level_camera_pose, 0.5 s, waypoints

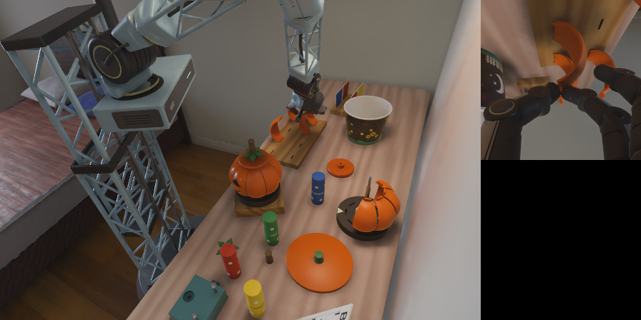R 196 663 1070, 19 77 61, -83 -20 52, 0, tips 0 -13 175, 30 51 178, 0 10 174, -30 50 178. Base. Camera 818, -9 64 77, 99 14 0
R549666518519577561417480552000t500500500i500500500m500500500r500500500 B500500500

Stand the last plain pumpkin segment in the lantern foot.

R549659517520577561417480552000t500509496i500501501m500488495
